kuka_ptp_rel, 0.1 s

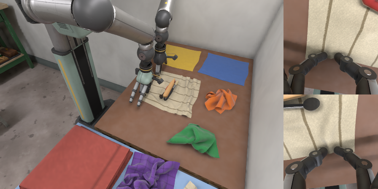R joints 101 17 -125 110 -57 -1 -85, 444 -80 819, 0 -1 -100, -10 -99 1, 10, tips 0 -15 145, 23 103 129, 0 13 147, -23 102 129. L joints 97 23 -121 112 -62 -4 -84, 441 104 818, 1 0 -100, 18 -98 0, 11, tips 0 15 145, 23 -102 129, 0 -14 146, -23 -98 133. Torso joints 723. Base. Camera 726 -655 1429, -34 63 -70, 89 45 -2

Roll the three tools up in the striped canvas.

R: PTP_REL {A1 0.05, A2 -0.18, A3 0.16, A4 0.08, A5 -0.13, A6 0.05, A7 0.27}
R: GRIP(2.3)
R: SET_middle({middle_x 0.0, middle_y -1.6, middle_z -0.1})
L: PTP_REL {A1 -0.12, A2 -0.08, A3 -0.03, A4 -0.12, A5 0.06, A6 -0.08, A7 -0.03}
L: GRIP(3.9)
L: SET_thumb({thumb_x 0.0, thumb_y -2.4, thumb_z -0.2})
L: SET_middle({middle_x 0.0, middle_y 1.5, middle_z 0.0})
